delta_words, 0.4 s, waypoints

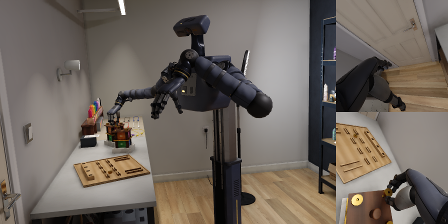R -402 416 2196, -1 100 -2, -66 -2 -76, 16, tips 15 31 124, 24 64 126, 6 61 125, -10 43 56, -22 41 51. L -14 189 1163, 0 100 0, 84 0 54, 96, tips 15 12 123, 21 -106 124, 4 -106 125, -13 -107 122, -28 -104 102. Base. Camera 625, -1 16 99, 100 6 0

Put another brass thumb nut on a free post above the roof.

R left 3 down 15 away 3 tipnear 1 tipright 2 close 15t502511497i499492498m500498499r500500500l500500500 L right 0 B500500500
